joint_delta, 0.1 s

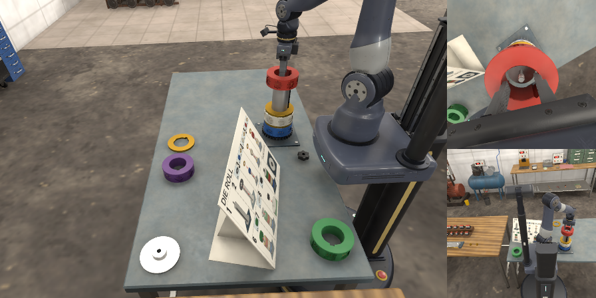R joints 52 13 110 0 57 -34, 257 -248 297, 0 1 -100, -31 -95 -1, 45. Torso joints 575. Base. Camera 495 778 815, 0 -76 -65, -100 3 -4

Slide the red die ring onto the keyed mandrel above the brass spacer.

R500513509500478500521 B500500500
